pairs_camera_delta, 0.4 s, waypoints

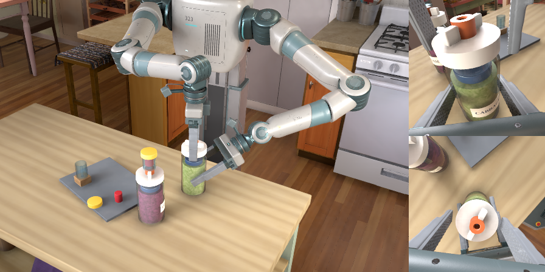R -32 36 1362, -3 86 51, 4 -51 86, 96. L -42 122 1410, -85 52 -1, -31 -49 82, 79. Base. Camera 887, 3 -86 -51

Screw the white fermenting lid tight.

R: position x=+0 y=+0 z=+0 rotation rx=+1.4 ry=-53.9 rz=-32.3 | L: position x=+0 y=+3 z=+2 rotation rx=+0.2 ry=+0.0 rz=-0.2 grip=-3 | base forward=+0 left=+0 turn_left=+0.0
